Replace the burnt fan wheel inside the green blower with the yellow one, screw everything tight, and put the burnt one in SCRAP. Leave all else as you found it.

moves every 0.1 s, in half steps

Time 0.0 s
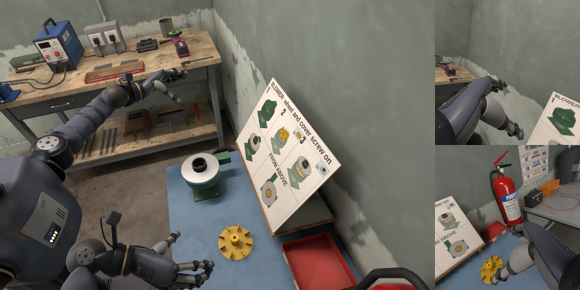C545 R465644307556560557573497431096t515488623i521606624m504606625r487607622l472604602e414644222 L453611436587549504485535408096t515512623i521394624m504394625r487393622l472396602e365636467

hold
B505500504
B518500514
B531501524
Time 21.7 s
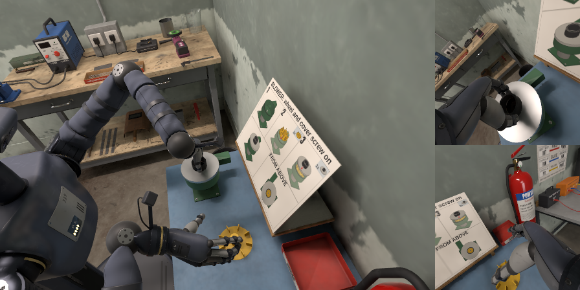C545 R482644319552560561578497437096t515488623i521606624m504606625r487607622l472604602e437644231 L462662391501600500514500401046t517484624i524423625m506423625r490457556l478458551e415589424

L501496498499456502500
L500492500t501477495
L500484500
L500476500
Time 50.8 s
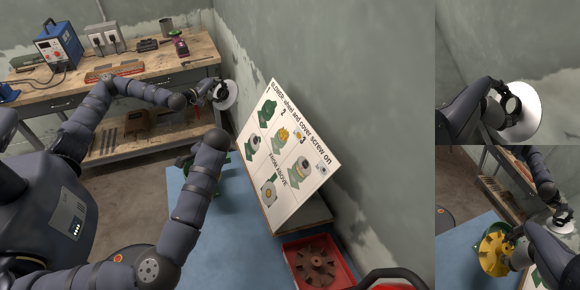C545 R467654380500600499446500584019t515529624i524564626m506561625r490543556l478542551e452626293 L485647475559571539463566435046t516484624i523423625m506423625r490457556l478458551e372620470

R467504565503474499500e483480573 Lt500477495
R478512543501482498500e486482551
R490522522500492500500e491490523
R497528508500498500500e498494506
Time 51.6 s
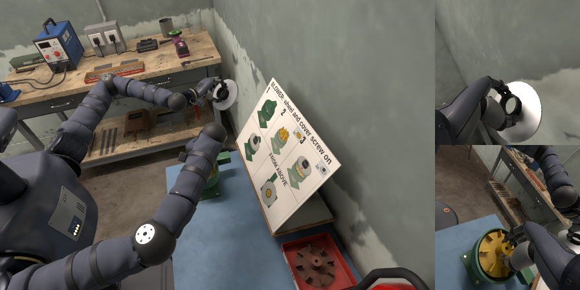C545 R462663391500600500435500576019t515529624i524564626m506561625r490543556l478542551e449623304 L485646475559571539463566435046t515484624i523423625m506423625r490457556l478458551e372620470

hold
hold
hold
Rt500516496i498490497 Lt502477496m500511498
hold
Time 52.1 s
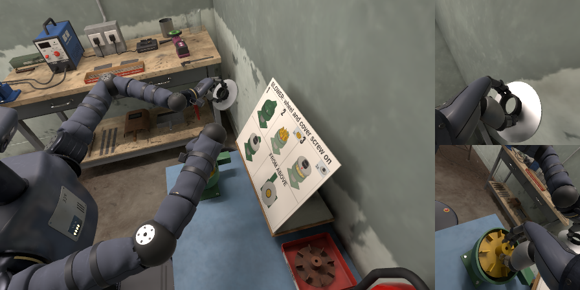C545 R462664391500600500435500576019t515529624i524564626m506561625r490543556l478542551e449623304 L485646475559571539463566435046t515484624i523423625m506423625r490457556l478458551e372620470

R502500501
R503502502
R502504501
R497506501
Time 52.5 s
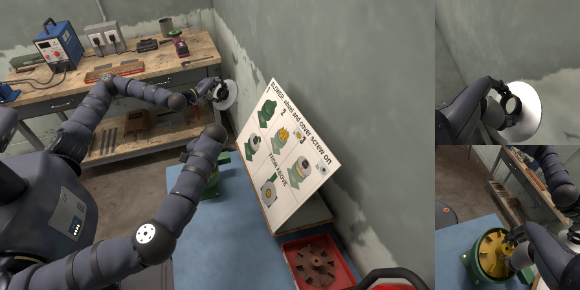C545 R462664392500600500435500576019t514529624i523563625m506561625r490543556l478542551e449624304 L485646475559571539463566435046t515484624i523423626m506423625r490457556l478458551e372620470

R498508499
R498508499
R500510500
R500514500
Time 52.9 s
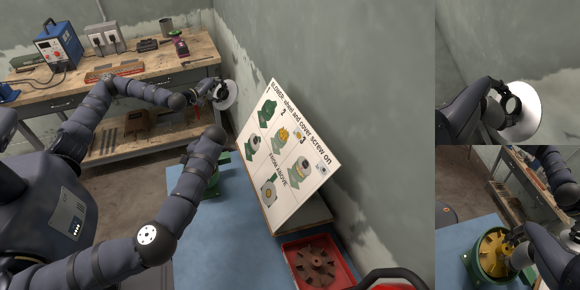C545 R462666392500600500435500576019t514529624i523563625m506561625r490543556l478542551e449625304 L485646475559571539463566435046t515484624i523423626m506423625r490457556l478458551e372620470

R500516500t502517495m500494498
R498516499
R498510499
hold
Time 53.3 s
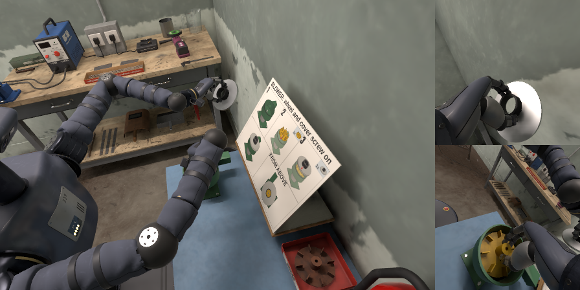C545 R462669391500600500435500576019t514529624i523563625m506562625r490543556l478542551e450627304 L485646475559571539463566435046t515484624i523423626m506423625r490457556l478458551e372620470

hold
R503504499500544500500e511484456
R503504499500586500500
R501504498502596501500e505436426
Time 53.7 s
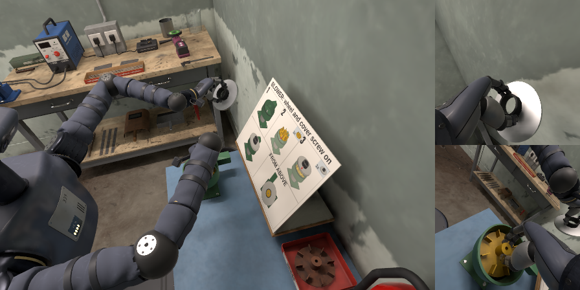C545 R462669392500600499460501592018t513529624i524563625m506561625r490543556l478542551e451623296 L485647475559571539463566435046t515484624i523423626m506423625r490457556l478458551e372620470

R501504498502588501500
R500504500500584500500t503513497i499493498m500495498
R500504500500580500500t501505499i500497499m500498499e464388507
R500504500500576500500t500499500i500501500m500501500
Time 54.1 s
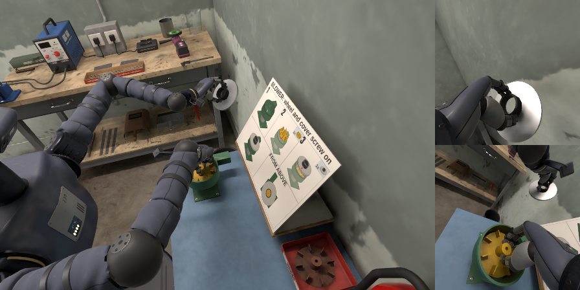C545 R462669391500600500520500598019t513528624i524563625m506562625r490543556l478542551e447603291 L485646475559571539463566435046t515484624i523423626m506423625r490457556l478458551e372620470

R501504498500572500500t500498500i500503500m500502500
R501502498501552498500t501497500i499504500m500503500e462442534
R501498498501526498500t501497500i500504500m500504500
R501490498500510500500t502490500i500510500m500512500r500499502l500499501e500500500
